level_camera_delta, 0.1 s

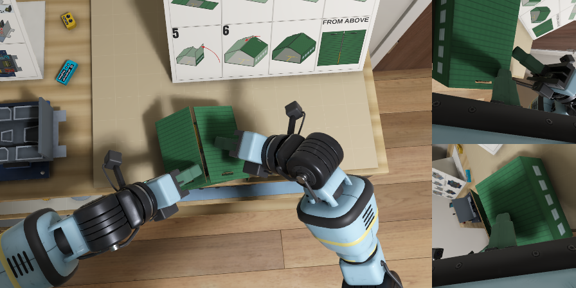R 28 878 219, -69 65 30, 68 73 -3, 0. L -26 860 160, 64 59 49, 64 -77 8, 0. Base. Camera 991, 2 97 24, 100 -2 0

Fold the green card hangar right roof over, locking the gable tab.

R499503500499500500501 L506506502500500500500 B500500500
